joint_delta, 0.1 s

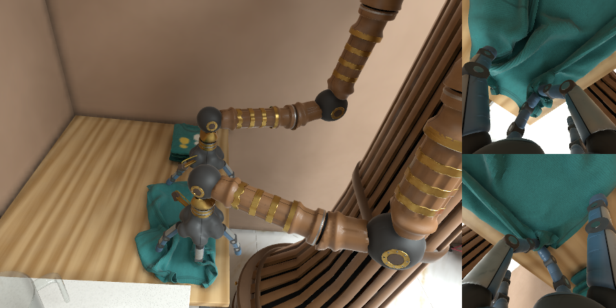R joints -25 -1 5 91 2 -90 103, 502 -77 31, -1 3 -100, 13 -99 -3, 1, tips 0 -12 175, 129 0 171, 0 9 174, -116 0 177. L joints -55 -12 40 100 7 -91 114, 468 196 41, 0 1 -100, 14 -99 -1, 2, tips 0 12 175, 116 0 177, 0 -10 173, -115 0 177. Torso joints 625. Camera 410 694 827, 1 -77 -63, -99 -11 12

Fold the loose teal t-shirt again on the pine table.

R500502500495500504500499t500507496i500500500m500492495r500500500 L501500499494499507499498t500496497i500500500m500508495r500500500
